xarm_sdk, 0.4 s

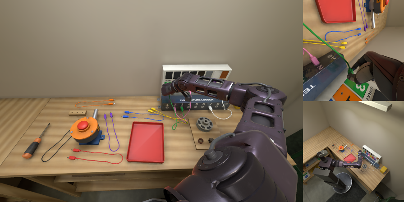R 493 -443 140, 41 -58 -71, 55 77 -31, 2, tips 13 30 104, 13 49 105, 6 38 53, -9 36 47, -18 35 42. Base. Head -37 46. Camera 115 -25 634, 55 -43 -71, -60 -80 1
arm.set_servo_cartesian([492.7, -442.9, 140.3, -156.1, 39.4, 160.1])
arm.set_gripper_position(17)
arm.move_thumb(13.1, 29.7, 104.0)
arm.move_index(13.4, 49.5, 105.0)
arm.move_middle(5.6, 38.2, 52.7)
arm.move_ring(-8.6, 35.7, 46.7)
arm.move_little(-18.3, 35.4, 42.3)
base.move(0.0, 0.0, 0.0)
head.move(-36.9, 46.0)

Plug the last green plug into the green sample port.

arm.set_servo_cartesian([501.7, -447.4, 130.9, -156.0, 39.7, 161.0])
arm.set_gripper_position(0)
arm.move_thumb(15.6, 47.7, 97.0)
arm.move_index(16.3, 32.6, 98.0)
arm.move_middle(5.6, 38.2, 52.6)
arm.move_ring(-8.7, 35.9, 46.5)
arm.move_little(-18.0, 35.4, 42.3)
base.move(0.0, 0.2, 0.0)
